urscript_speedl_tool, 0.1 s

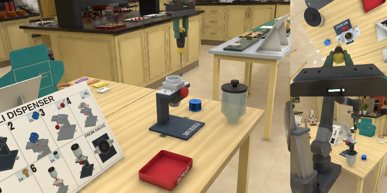R 130 189 1143, 0 100 1, -83 1 -56, 31. Base. Camera 1325, -2 36 93, 100 6 0

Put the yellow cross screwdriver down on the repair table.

speedl(in_tool([-0.136, -0.004, 0.026, 0.41, -0.25, 0.79]), a=5)
rq_move(254)
set_base([0.000, 0.000, 0.00])
